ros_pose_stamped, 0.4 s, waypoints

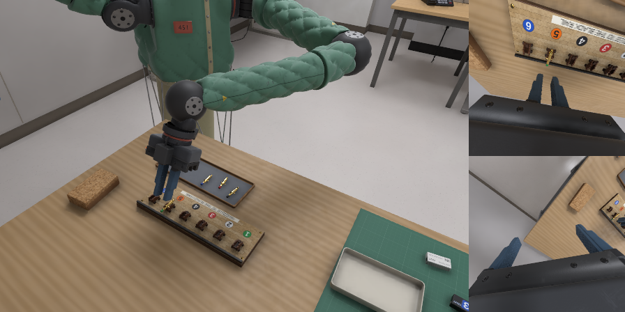R 690 -569 297, 0 0 -100, 0 100 0, 110. L 809 -241 80, 30 -38 -88, 78 63 0, 17. Camera 1333 -269 602, -73 27 -63, 32 95 3
right_pose: {position: {x: 0.6902, y: -0.5685, z: 0.2969}, orientation: {x: 0.000, y: -1.000, z: -0.001, w: 0.002}}
right_gripper: {position: 0.1100}
left_pose: {position: {x: 0.8092, y: -0.2412, z: 0.0799}, orientation: {x: 0.416, y: 0.875, z: -0.109, w: 0.225}}
left_gripper: {position: 0.0172}

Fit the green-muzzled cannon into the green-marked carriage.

right_pose: {position: {x: 0.6908, y: -0.5684, z: 0.2990}, orientation: {x: 0.000, y: -1.000, z: 0.000, w: 0.000}}
left_pose: {position: {x: 0.8120, y: -0.2481, z: 0.0566}, orientation: {x: 0.421, y: 0.870, z: -0.113, w: 0.231}}
